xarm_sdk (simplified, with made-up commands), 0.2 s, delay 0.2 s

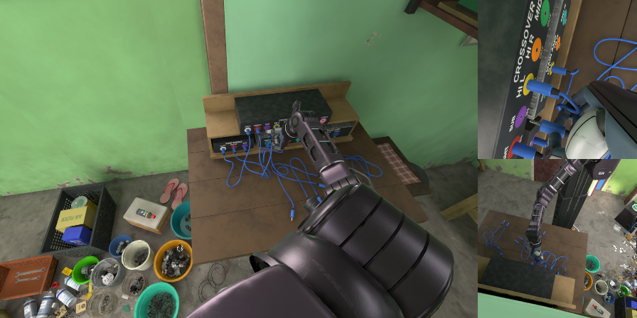R 453 -492 135, 83 34 -45, -30 -40 -87, 1, tips 14 28 90, 16 47 91, 5 37 53, -9 35 47, -18 35 43. Base. Head -41 54. Camera 105 -52 745, 45 -38 -81, -65 -76 0
arm.set_servo_cartesian([452.8, -492.5, 134.9, -117.3, -13.1, -61.0])
arm.set_gripper_position(13)
arm.move_thumb(13.6, 28.5, 89.9)
arm.move_index(15.5, 47.1, 90.9)
arm.move_middle(5.2, 37.5, 52.8)
arm.move_ring(-8.9, 35.5, 47.0)
arm.move_little(-18.2, 34.7, 42.8)
base.move(0.0, 0.0, 0.0)
head.move(-40.7, 53.9)

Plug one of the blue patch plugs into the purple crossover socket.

arm.set_servo_cartesian([463.3, -498.9, 131.6, -117.3, -13.1, -61.0])
arm.set_gripper_position(3)
arm.move_thumb(15.9, 41.4, 83.6)
arm.move_index(17.5, 35.6, 84.1)
arm.move_middle(5.2, 37.5, 52.7)
arm.move_ring(-9.0, 35.7, 46.7)
arm.move_little(-17.9, 34.7, 42.8)
head.move(-40.7, 53.8)
